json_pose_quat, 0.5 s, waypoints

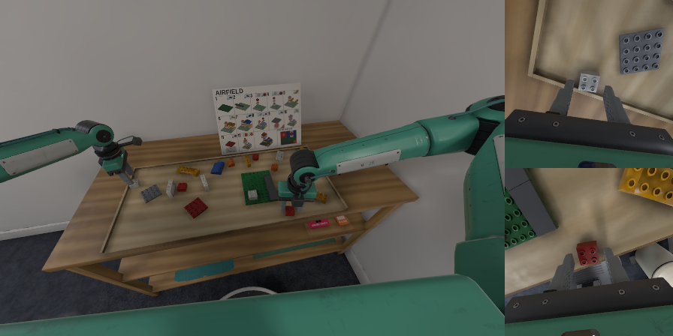R 430 -171 40, -1 0 -100, -13 -99 0, 46. L 611 442 55, -1 0 -100, -95 -30 1, 45. Base. Camera 134 -6 570, 68 -6 -73, -9 -100 0
{"right": {"position": [0.430, -0.171, 0.040], "rotation": [0.002, -0.998, 0.067, 0.003], "gripper": 0.046}, "left": {"position": [0.611, 0.442, 0.055], "rotation": [0.002, 0.806, -0.592, -0.005], "gripper": 0.045}, "base": [0.000, 0.000, 0.000]}

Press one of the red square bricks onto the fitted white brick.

{"right": {"position": [0.430, -0.169, 0.026], "rotation": [0.001, -0.998, 0.067, 0.003]}, "left": {"position": [0.611, 0.441, 0.056]}}
